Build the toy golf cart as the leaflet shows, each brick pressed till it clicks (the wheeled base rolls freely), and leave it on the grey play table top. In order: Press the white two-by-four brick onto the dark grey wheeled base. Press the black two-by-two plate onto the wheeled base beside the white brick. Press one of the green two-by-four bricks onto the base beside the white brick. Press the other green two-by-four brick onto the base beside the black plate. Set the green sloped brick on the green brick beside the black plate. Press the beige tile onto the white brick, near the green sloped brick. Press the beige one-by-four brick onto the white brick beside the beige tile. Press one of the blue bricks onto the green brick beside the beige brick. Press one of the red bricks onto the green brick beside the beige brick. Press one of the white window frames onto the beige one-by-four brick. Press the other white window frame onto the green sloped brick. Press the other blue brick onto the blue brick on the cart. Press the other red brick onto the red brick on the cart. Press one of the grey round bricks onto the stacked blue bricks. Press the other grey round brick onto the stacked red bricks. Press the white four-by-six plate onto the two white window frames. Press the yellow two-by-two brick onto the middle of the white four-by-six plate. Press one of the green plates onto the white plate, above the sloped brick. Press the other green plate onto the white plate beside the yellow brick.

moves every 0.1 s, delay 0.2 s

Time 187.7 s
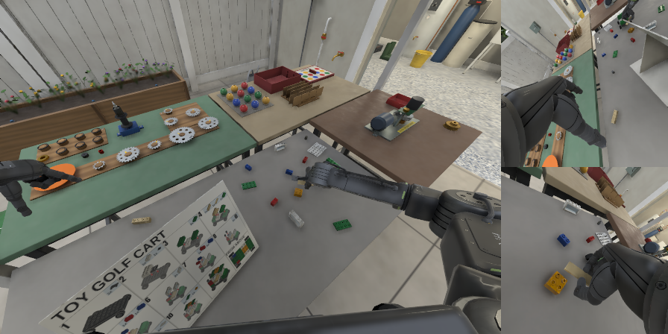C549 R559647362500600500530500596005t515526591i515550591m505538554r491535548l482535544e604578290 L391583303500600500449500414061t513511603i513411604m506464562r491466555l482467550e374557212 E496549

R527497526501523500500
R533499523501523500500
R537501520501524499500
R540503519501523499500
R540505517500522499500
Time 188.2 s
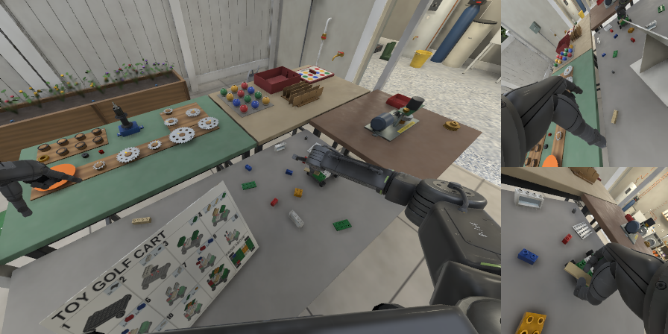C549 R572645375500600500563500577005t515526591i515550591m505538554r491535548l482535544e597579295 L391583302500600500449500414061t513511603i513411604m506464562r491466555l482467550e374558212 E496549

R536504515500520499500
R529504511500516499500
R518502506501510499500
hold
R503499500
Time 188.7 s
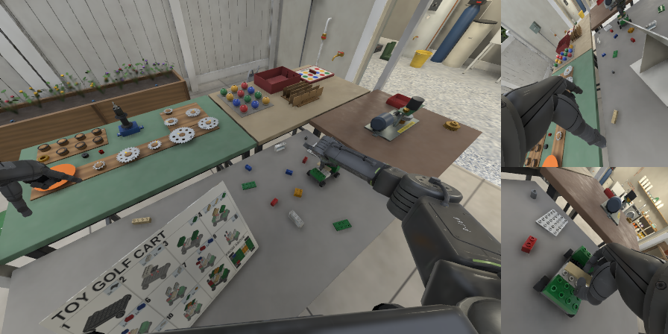C550 R585647382501600499581500558005t515526591i515550591m505538554r491535548l482535544e590581299 L391583302500600500449500414061t513511603i513411604m506464562r491466555l482467550e374558212 E496549

hold
hold
R501505499
R501510499500501501500
R501512499e493502503
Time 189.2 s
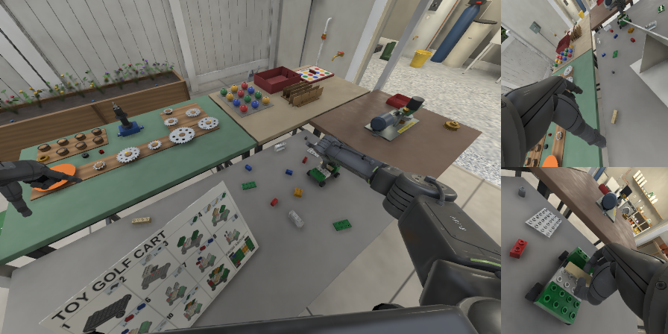C549 R586648382501600500583499556005t515526591i515550591m505538554r491535548l482535544e590581299 L391583302500600500449500414061t513511603i513411604m506464562r491466555l482467550e374558212 E496549

R500510499
R500507499
R500506499
hold
hold
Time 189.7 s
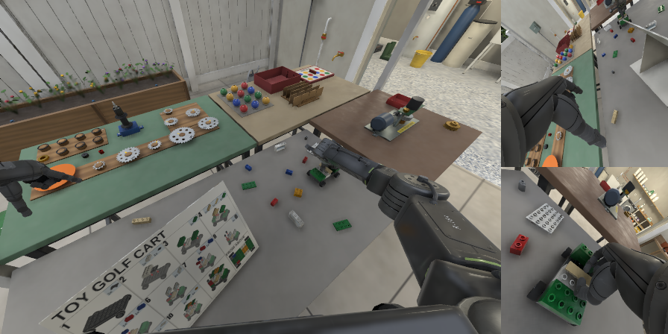C549 R586652382500600500583499556005t515526590i515551591m505538554r491535548l482535544e588582300 L391583302500600500449500414061t513511603i513411604m506464562r491466555l482467550e375558212 E496549

hold
hold
R500501499500502500500
R499500498500504500500
hold
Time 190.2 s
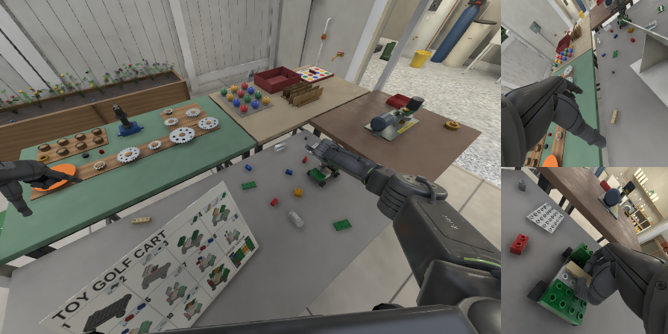C549 R586652382500600500583499555005t515526590i515551591m505538554r491535548l482535544e587582300 L391583303500600500449500414061t513511603i513411604m506464562r491466555l482467550e375558212 E496549

R500501499
R501502499
R501503499
R500503499
R500503500
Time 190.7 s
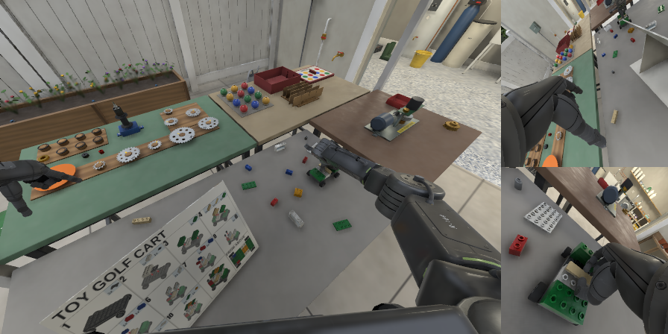C549 R586652382500600500585499553005t514527590i515551591m505538554r491535548l482535544e586582301 L391583303500600500449500414061t513511603i513411604m506464562r491466555l482467550e375558212 E496549

hold
hold
R501502499
R501502497
R501501497i501494497
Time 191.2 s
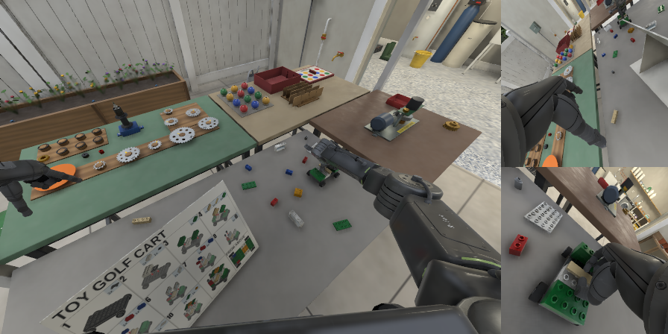C549 R586652382500600500585499553005t514527590i515551591m505538554r491535548l482535544e586582301 L391583303500600500449500414061t513511603i513411604m506464562r491466555l482467550e375558212 E496549

hold
hold
R501501499
hold
R500502500
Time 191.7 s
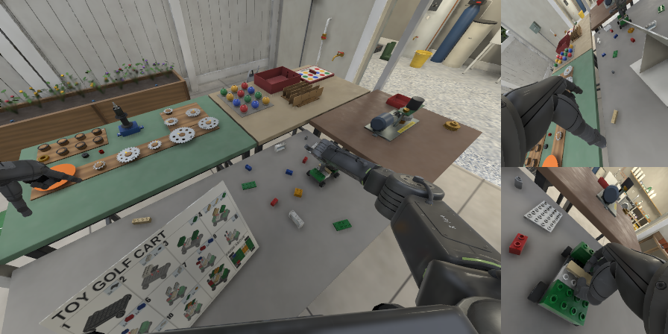C549 R586653382500600500585499553005t515526590i515551591m505538554r491535548l482535544e586582300 L391583302500600500449500414061t513511603i513411604m506464562r491466555l482467550e375558212 E496549

hold
hold
hold
Ri500496499
hold
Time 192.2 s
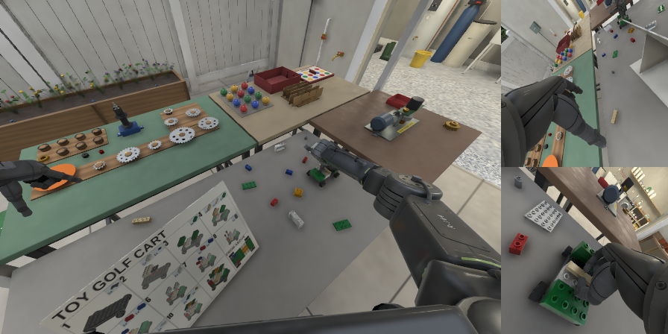C549 R586653382501600500585499553005t515526590i515550591m505538554r491535548l482535544e586582301 L391583303500600500449500414061t513511603i513411604m506464562r491466555l482467550e375558212 E496549

Rt501509496i502492496m500500501
R501500499t502516493i503486492
Rt501508497i501492496
Rt500499501i499500500m500500499
Rt500497501i500501500m500500499
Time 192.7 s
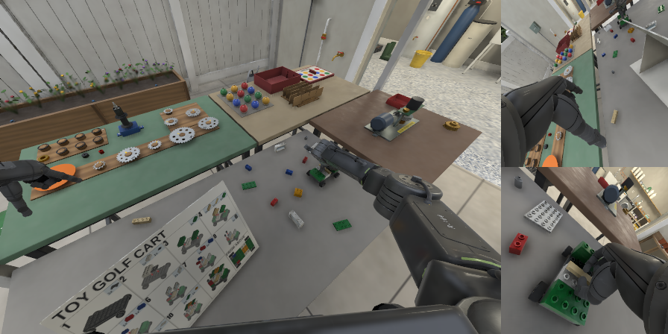C549 R586653382501600500585499553003t515528589i515550592m505538555r491535548l482535544e586582301 L391583302500600500449500414061t513511603i513411604m506464562r491466555l482467550e375558212 E496549

Rt500497500i500502499
R500500499t500497500i500502499
Rt500496501i500503500
Rt499491501i499509501m500499503r500500502l500499502
Rt499491501i499510501m500499506r500500503l501498503
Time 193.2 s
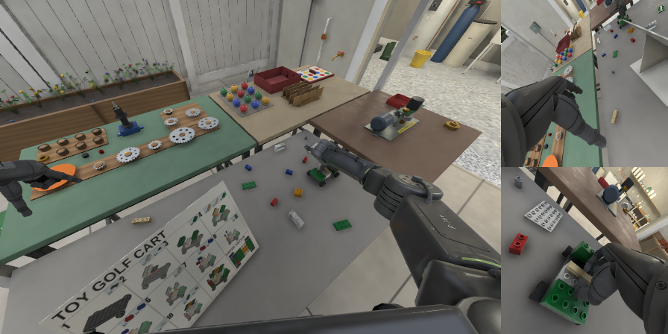C549 R586653382501600500585499553010t515523590i515553591m505537554r491535548l482534544e586582301 L391583302500600500449500414061t513511603i513411604m506464562r491466555l482467550e375558212 E496549

Rt499492501i499509500m500499506r500499503
Rt499497501i499503500m500500505r500500502l501499502
R501498499t500500501i499500500r500500502
R501494499l500500501
R501492498m500500501r500500502l500500502
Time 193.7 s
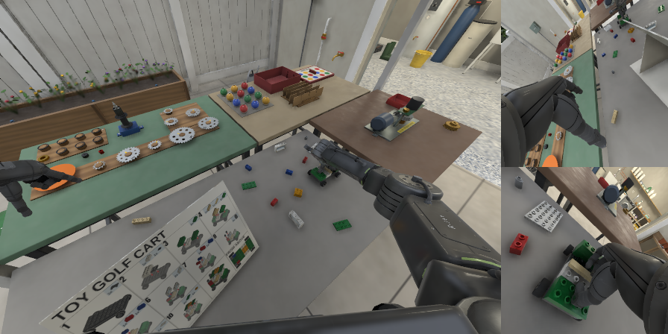C550 R586653382501600500585499553020t514517591i514561591m505536561r491535553l482532548e586582301 L391583302500600500449500414061t513511603i513411604m506464562r491466555l482467550e375558212 E496549

R500490498500500501500t500501499i500499500
R500492498r500500502
hold
Rt500501500l500500501
Rr500499501
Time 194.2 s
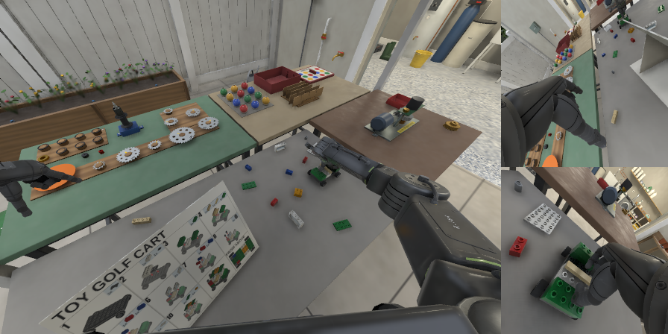C549 R586650382500600500585500553018t514518590i514561591m505536562r491534555l482532550e588581300 L391583302500600500449500414061t513511603i513411604m506464562r491466555l482467550e374558212 E496549

Rt501504500i501495500
Rt501505500
Ri500495500
Ri500495500
Rt500502500i501495500
Rt500502500i501495500
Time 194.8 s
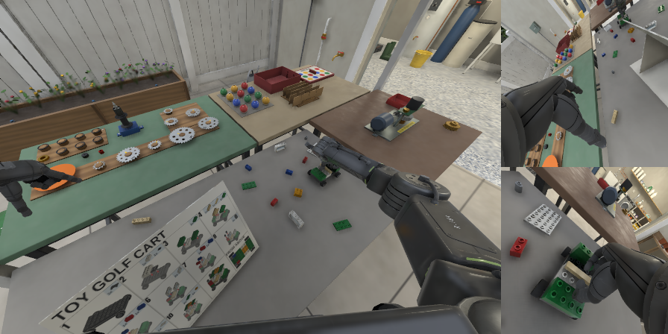C550 R586650382500600500585500553010t515523590i515554592m505536562r491534556l482532550e588581300 L391583302500600500449500414061t513511603i513411604m506464562r491466555l482467550e374558212 E496549

Rt500503500i501495500
Rt500503500i500495500
Rt500503500i500495500
Rt500503500i501495500
Rt500504500i501496500
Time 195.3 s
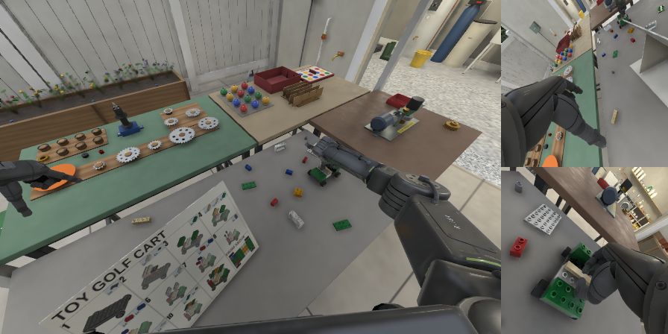C550 R586650382500600500585500553002t515527591i515547592m506536562r491534556l482532550e588581300 L391583302500600500449500414061t513511603i513411604m506464562r491466555l482467550e374558212 E496549

Rt500504500
Rt500504500
Rt500504500
Rt500505500
Rt500505500
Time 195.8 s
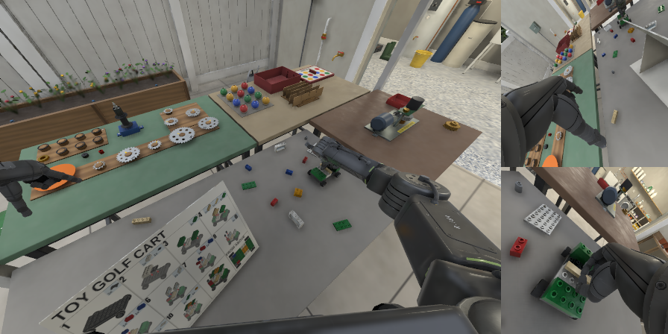C550 R586650382500600500585500553000t515533591i516543592m506536562r491534556l482532550e588581300 L391583302500600500449500414061t513511603i513411604m506464562r491466555l482467550e374558212 E496549

Rt501505497i501494497r500500499l500501499
Rt500502498i500496498m500500497r500500497l501500498
Rl501500498
Rm500500497r500500497l501500498
R502500499m500500498
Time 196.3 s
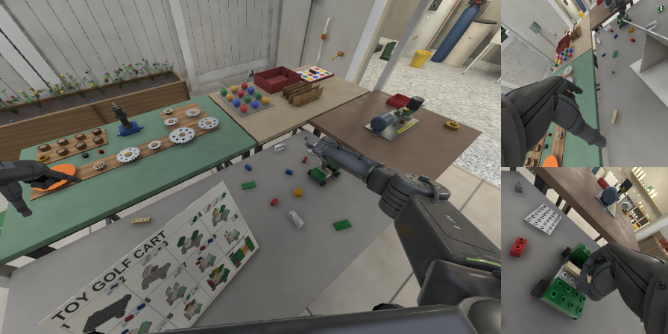C550 R586650382500600500585500553000t514534591i516542592m506536559r492533553l482533548e588581300 L391583302500600500449500414061t513511603i513411604m506464562r491466555l482467550e374558212 E496549

R503500500r500501498l500501499
R504501501m500500499l500501499
R503502501i501498498
R502503500
R501503499t501502498
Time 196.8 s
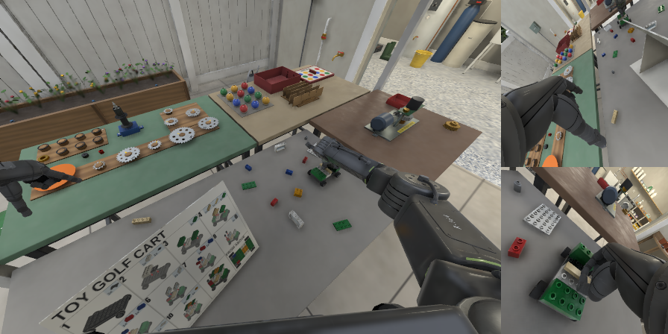C550 R587650382500600500585500553000t514534591i516543592m506536558r492534551l482534547e587581300 L391583302500600500449500414061t513511603i513411604m506464562r491466555l482467550e374558212 E496549

R500503499
R500504499
R501505499
R501507499t501505498i501495497
R501509499t502512493i502488492
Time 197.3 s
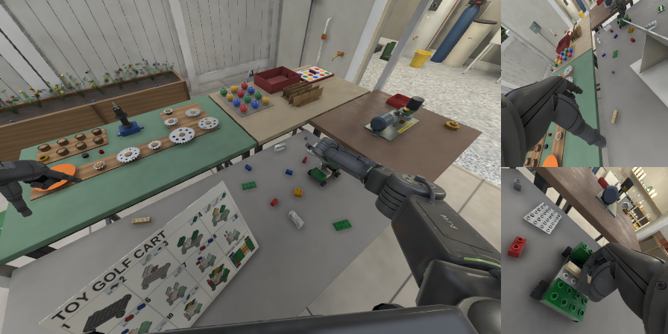C549 R587651383500600500585500553000t515534589i517543591m506536558r492534551l482534546e587582301 L391583302500600500449500414061t513511603i513411604m506464562r491466555l482467550e375558212 E496549

R500510499t503519488i503483487m500501498r500501498l500500498
R501510498t503519488m500500497
Rt504519488i503483487r500500498
Rm500500498r500501498l500501498
Rm500501498
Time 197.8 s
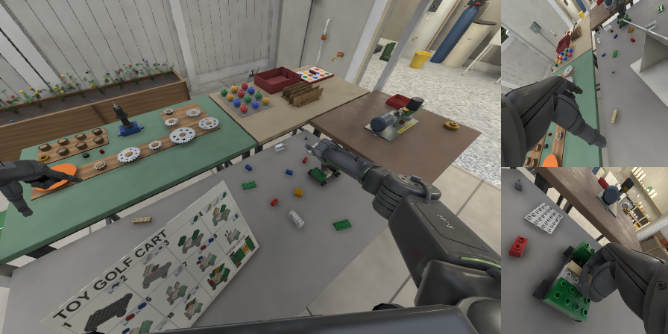C549 R587652384500600501585500553000t514534589i517542590m506537555r492535549l482534545e586583302 L391583303500600500449500414061t513511603i513411604m506464562r491466555l482467550e375558213 E496549

Rr500501498
Rm500501499
hold
hold
Rt503514492i503488491m500500498r500501498l500501498
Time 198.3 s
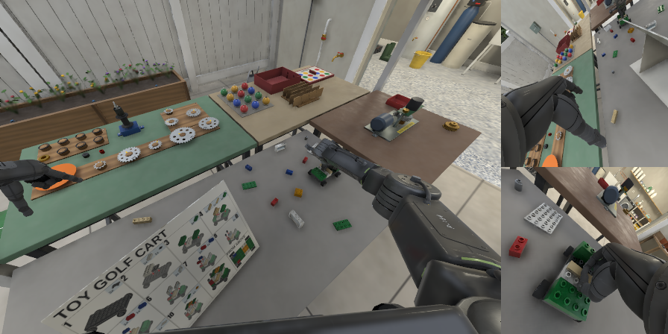C549 R587652384500600501585499553000t514534589i517541590m506538553r492536547l482535543e586583302 L391583303500600500449500414061t513511603i513411604m506464562r491466555l482467550e375557213 E496549

Rt502509495i502492495
Rt502504498i501497498m500501498
Rt501500500i500500501
Ri500500501m500499502r500499502l501499502
Rt501507498i500494498m500498504r500499504l501499503
Rt503515493i502488493
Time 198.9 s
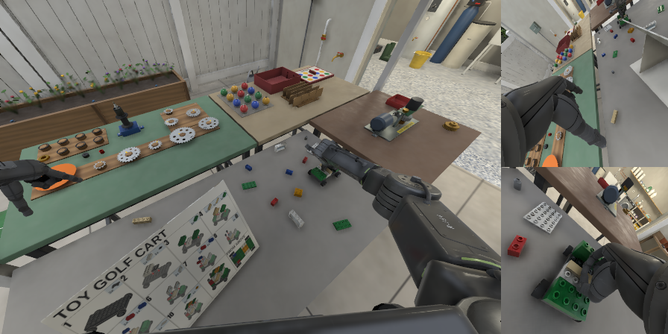C549 R587653384500600501585500553000t514533588i517542589m506538551r492536546l482536541e586583302 L391583303500600500449500414061t513511603i513411604m506464562r491466555l482467550e375557213 E496549

Rt504519489i503484489r499500501
R501508498m500501499r499500499
Rt504519488l500500499 L502499500t500495501i500504501
R502510498 Lt500491502
R502511498t504520489r500501499 Lt500496501i500503501
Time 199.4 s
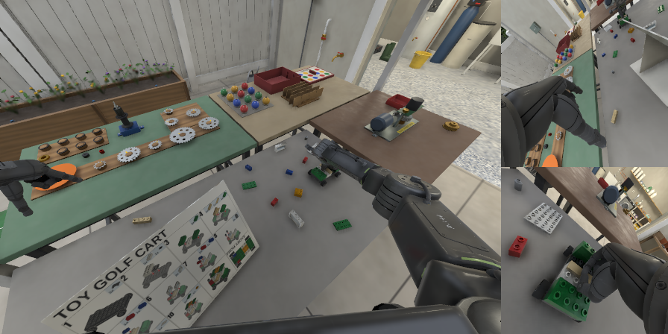C549 R587652384500600501585500553000t514534588i517541589m506538553r491536548l482535543e586583302 L391583303500600500449500414057t513508604i513413605m506464562r491466555l482467550e375557213 E496549

hold
R501509497
R502505497i504483487m500500499
R502501498t503516491i503486490m500501498r500501498l500501499
R503499498t503511494i502490494l500501498
